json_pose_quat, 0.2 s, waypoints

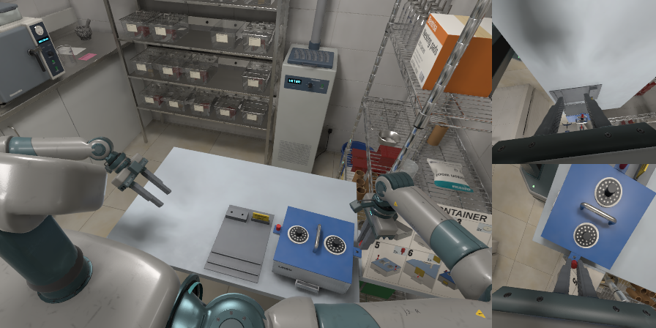R 511 -526 144, 0 0 -100, 96 27 0, 14. L 494 157 158, 1 -71 -71, 100 2 0, 50. Base. Camera -52 -285 912, 71 19 -68, 27 -96 2
{"right": {"position": [0.511, -0.526, 0.144], "rotation": [0.002, -0.606, -0.796, 0.001], "gripper": 0.014}, "left": {"position": [0.494, 0.157, 0.158], "rotation": [0.273, 0.646, 0.660, -0.270], "gripper": 0.050}, "base": [0.000, 0.000, 0.000]}

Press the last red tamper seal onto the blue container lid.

{"right": {"position": [0.511, -0.528, 0.131], "rotation": [0.001, -0.607, -0.795, 0.001], "gripper": 0.000}, "left": {"position": [0.494, 0.158, 0.158]}}
